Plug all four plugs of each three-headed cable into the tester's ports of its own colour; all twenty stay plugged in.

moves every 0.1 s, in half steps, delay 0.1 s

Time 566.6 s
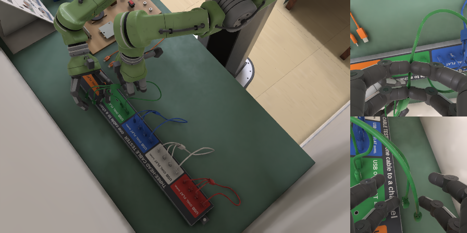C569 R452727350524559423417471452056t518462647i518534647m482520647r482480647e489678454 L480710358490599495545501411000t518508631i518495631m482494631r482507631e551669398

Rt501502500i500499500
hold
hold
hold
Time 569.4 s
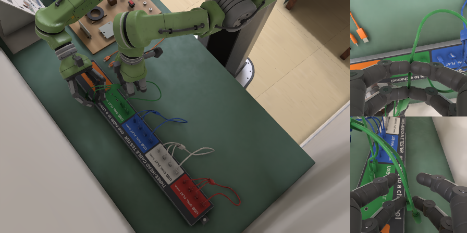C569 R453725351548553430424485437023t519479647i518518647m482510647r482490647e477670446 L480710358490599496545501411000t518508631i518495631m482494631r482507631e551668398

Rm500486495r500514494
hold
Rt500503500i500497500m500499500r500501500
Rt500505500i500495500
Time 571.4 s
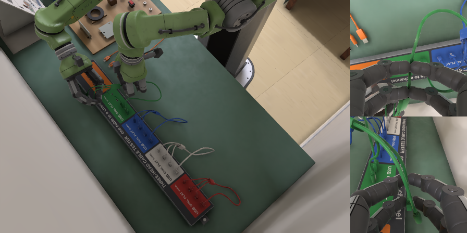C569 R454725351550552430424487436000t518492646i518505645m482510647r482490647e478670446 L481710357490599496539500408000t518508631i518495631m482494631r482507631e552668397

R539498511499500487500 L524496481500538500500
R542502514499500487500 L523500479500538500500
R539502511501500488500i500497499 L520502480500538500500
R535504510500498490500 L520502480500538500500
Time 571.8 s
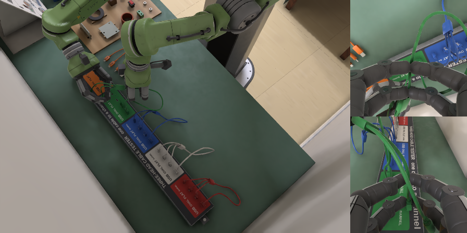C569 R462725354554547430423494436000t518492645i518506646m482510647r482490647e482673449 L485710353489599499513500401000t518508631i518495631m482494631r482507631e554668395

R529504508500498493500t500502500 L519502477500538500500
R524504508499500494500 L519504477500538500500
R521502505499500494500 L518506479497538500500
R518504506t500508497i500488495m500485494r500515494 L517506477497536500500
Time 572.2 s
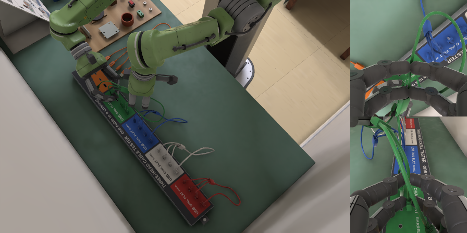C569 R467726355557544430423498436000t518492646i518505646m482510647r482490647e484675451 L489711348489599502486501401000t518508631i518495631m482494631r482507631e556666393

R515504506t500525485i500466476m500462475r500537475 L517508477500536500500
R511504505501500498500t500537470i500452452m500448451r500552451 L510504483500524500500
Rt500540466i500450445m500446444r500554443
L502500501
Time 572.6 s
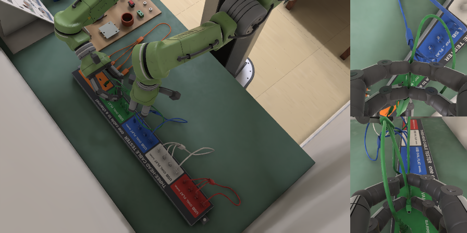C569 R469727356558544431423500436000t519495645i518504645m482508646r482491646e485676451 L491712344490599504466500406000t518508631i518495631m482494631r482507631e556665390

Rt500538467i500450446r500553444
R502498501
hold
Rt500537468 L503498502
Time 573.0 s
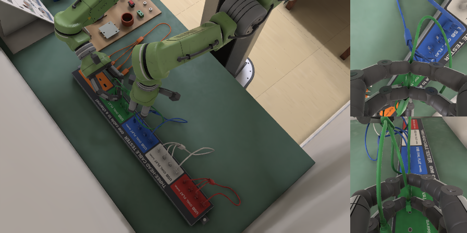C569 R469727356558544431423500436000t519496644i518504645m482508646r482492646e485676451 L491712345490599504466500406000t518508631i518495631m482494631r482507631e556665391

hold
hold
hold
R502502501499498502500
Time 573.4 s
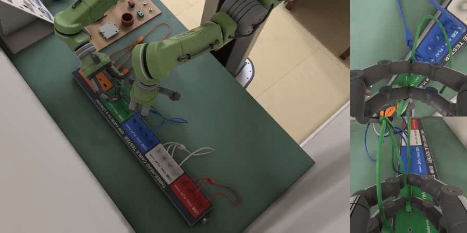C569 R469727356558544431423500436000t519496644i518504645m482508646r482492646e485676451 L491712345490599504466500406000t518508631i518495631m482494631r482507631e556665391

R501504498497498500500
hold
Rt499537468
hold
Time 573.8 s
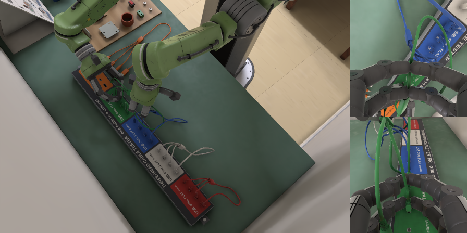C569 R469728356558543431424499435000t519496644i518504645m482508646r482492646e485676451 L491712345490599504466500406000t518508631i518495631m482494631r482507631e556665391

hold
hold
hold
hold
R503500502
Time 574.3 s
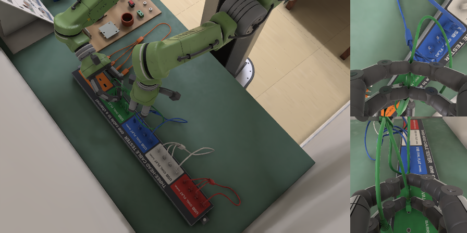C569 R469728356558543431424499435000t518496644i518504645m482508646r482492646e485676451 L491712345490599504466500406000t518508631i518495631m482494631r482507631e556665391

hold
R503502502
hold
R502502501
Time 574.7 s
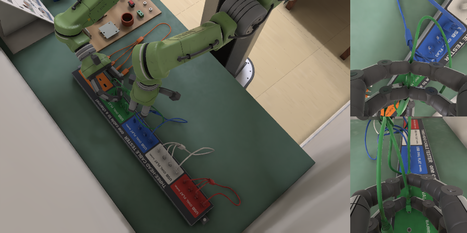C569 R469728356558543431424499435000t518496644i518504645m482508646r482492646e485676451 L491712345490599504466500406000t518508631i518495631m482494631r482507631e556665391

R502504501
R503506502
Rm500448445
R503506502
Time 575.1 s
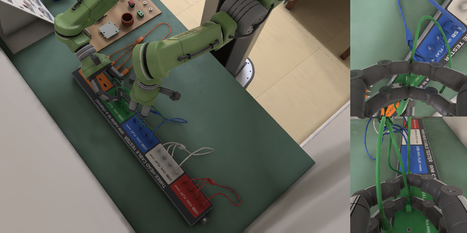C569 R469728356558543431424499435000t518496644i518504645m482508646r482492646e485676451 L491712345490599504466500406000t518508631i518495631m482494631r482507631e556665391

R503506502r500553445
Rm500448446
hold
hold
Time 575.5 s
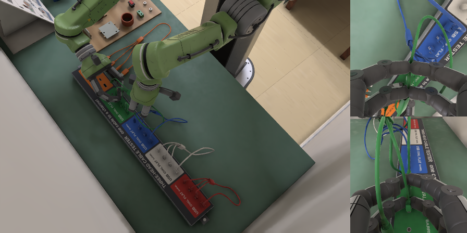C569 R469729356558543431424499435000t518496644i518504645m482507645r482491646e485676450 L491712345490599504466500406000t518508631i518495631m482494631r482507631e556665391

hold
R505508504
R504512505
R504514505
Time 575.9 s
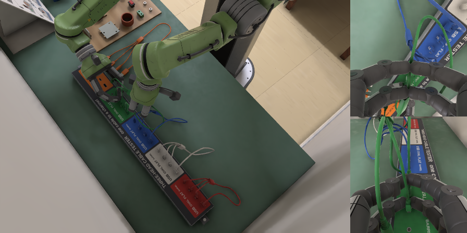C569 R469729356558543431424499435000t518496644i518504645m482507645r482491646e484676450 L491712345490599504466500406000t518508631i518495631m482494631r482507631e556665391

R504516505
hold
hold
hold
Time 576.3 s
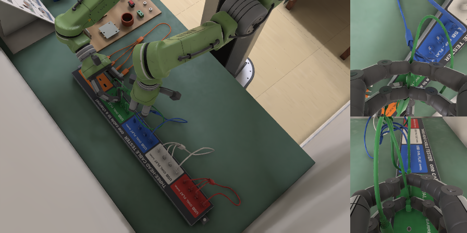C569 R469729356558542430424499435000t518496644i518504645m482507645r482491646e484676450 L491712345490599504466500406000t518508631i518495631m482494631r482507631e556665391

hold
R506516505t501536469i500451448m500448448r500553447
R506518505t501531475i500456458m500452457r500549456
R505520506t500533472i500453453m500450453r500551452
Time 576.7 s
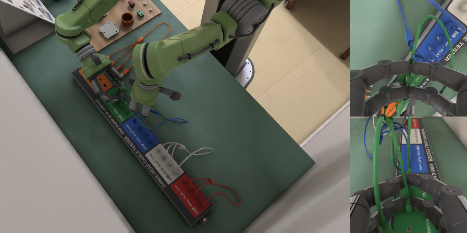C569 R469729356558542430424498435000t519496644i518504645m482507645r482491646e484676450 L491712345490599504466500406000t518508631i518495631m482494631r482507631e556665391

R505522506t499537468i500451446m500448446r500553445
hold
Rt500537468
Ri500450446
